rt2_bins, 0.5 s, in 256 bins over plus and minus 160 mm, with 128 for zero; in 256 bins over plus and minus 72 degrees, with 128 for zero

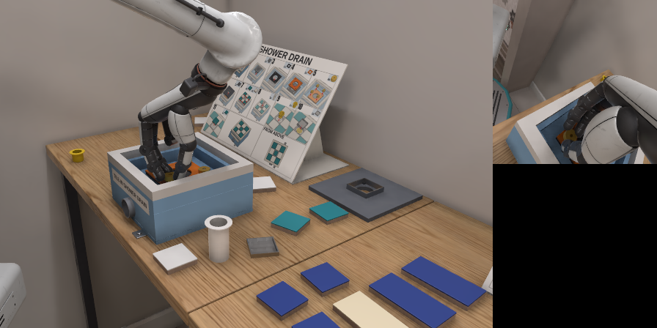R 346 -347 105, -1 0 -100, 52 86 0, 14, tips 22 46 176, 34 81 178, 9 82 178, -14 61 80, -31 60 72. Base. Camera -486 -464 492, 91 -4 -41, -3 -100 1

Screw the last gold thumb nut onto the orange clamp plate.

0 128 128 124 128 128 128 255 128 128 128 128 128 128 128 128 128 128 128 128 128 128 128 128 128 128
